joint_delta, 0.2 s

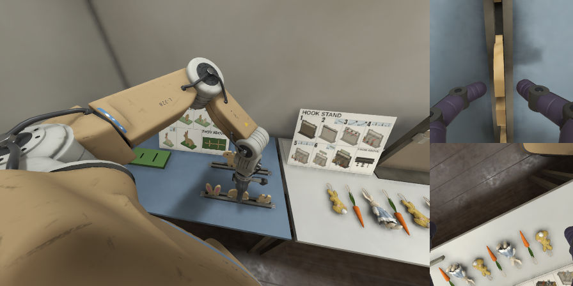R joints -30 146 28 97 -64 43 47, 391 -391 369, 0 0 -100, 0 100 0, 126, tips 0 -74 146, 0 74 147. L joints 95 8 -130 98 -50 -1 -152, 352 150 72, 0 0 -100, -86 -51 0, 30, tips 0 24 146, 0 -23 147. Torso joints 548. Base. Head 40 46. Camera 81 51 658, 53 45 -72, 64 -76 0

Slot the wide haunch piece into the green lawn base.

Ri500500500 L472493488474515485487490t500495500i500505500 B500500500 E499500
